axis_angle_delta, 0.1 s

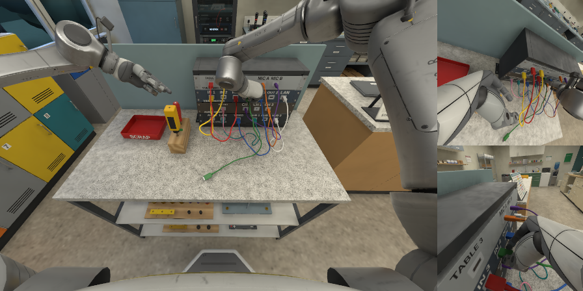R 743 -138 1060, 59 0 -81, -3 -100 -2, 6, tips 16 33 135, 17 62 136, 7 49 68, -11 47 60. L 611 186 1167, -32 -85 -42, -81 1 58, 16, tips 15 -28 134, 16 -74 135, 7 -47 81, -11 -43 71. Base. Head 0 48. Camera 132 2 1412, 67 0 -74, 0 -100 0

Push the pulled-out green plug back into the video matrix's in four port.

right position: 0.5 -0.1 -0.1; rotation: 0.22 -0.90 -0.39 0.3; gripper: 0.0; thumb: 0.5 3.5 -1.4; index: 0.6 -3.3 -1.7; middle: 0.0 0.0 0.0; ring: 0.0 0.0 0.0
left position: 0.1 0.0 -0.1; rotation: 0.61 0.79 0.10 0.1; gripper: 1.6; thumb: 0.0 0.0 0.1; index: 0.0 0.0 0.0; middle: 0.0 0.0 0.0; ring: 0.0 0.0 -0.1
base: 0.0 0.0 0.0
head: 0.0 -0.2
